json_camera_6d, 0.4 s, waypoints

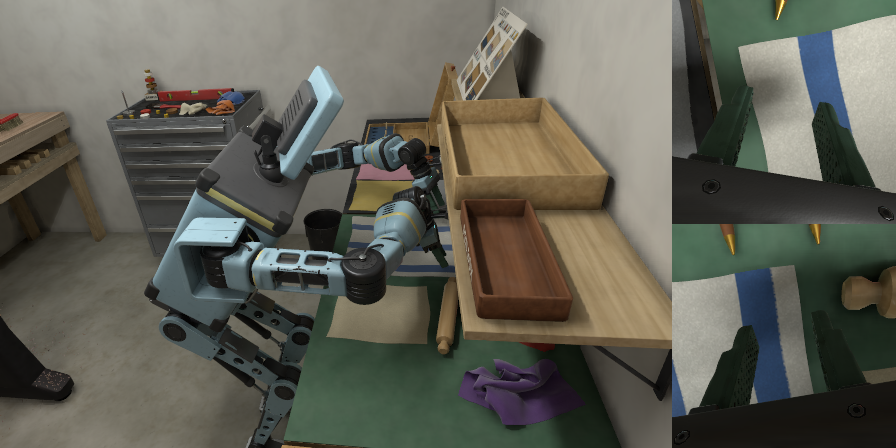R 304 97 1294, 52 75 41, -9 52 -85, 40. L 347 -61 1539, 47 85 26, -49 49 -72, 45. Base. Camera 833, -8 -85 -52
{"right": {"position": [0.304, 0.097, 1.294], "rotation": [0.851, -0.404, -0.336, -0.089, 0.519, -0.850], "gripper": 0.040}, "left": {"position": [0.347, -0.061, 1.539], "rotation": [0.735, -0.211, -0.644, -0.491, 0.490, -0.720], "gripper": 0.045}, "base": [0.000, 0.000, 0.000]}

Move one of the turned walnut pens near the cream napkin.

{"right": {"position": [0.405, 0.128, 1.263], "rotation": [0.851, -0.403, -0.337, -0.090, 0.519, -0.850], "gripper": 0.037}, "left": {"position": [0.446, -0.030, 1.512], "rotation": [0.713, -0.196, -0.673, -0.527, 0.482, -0.699], "gripper": 0.042}, "base": [0.000, 0.000, 0.000]}
